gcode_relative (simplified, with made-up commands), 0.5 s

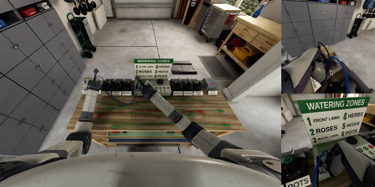R 626 -4 949, 37 50 -78, 82 -58 2, 2, tips 20 35 107, 18 59 108, 6 45 62, -10 43 56, -22 41 50. L 672 371 937, 61 -13 -78, -23 -97 -2, 1, tips 19 -37 107, 18 -60 109, 6 -45 62, -10 -43 55, -22 -42 51. Base. Head 0 53. Camera 121 -1 1525, 60 0 -80, 0 -100 0

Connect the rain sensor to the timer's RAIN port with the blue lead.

T1 G91 G1 X-0.6 Y-0.4 Z0.3 A0.0 B0.0 C0.0 S0.0
T1 M100 (thumb) -2.3 -28.4 21.6
T1 M100 (index) -7.0 27.2 23.3
T2 G91 G1 X-0.2 Y-0.5 Z-0.5 A0.0 B0.0 C0.0 S0.0
T2 M100 (thumb) -2.6 15.1 15.3
T2 M100 (index) -4.0 -13.0 13.5
T2 M100 (middle) 0.0 1.0 4.9
T2 M100 (ring) 0.1 1.1 2.0
T2 M100 (little) -0.4 0.0 0.9
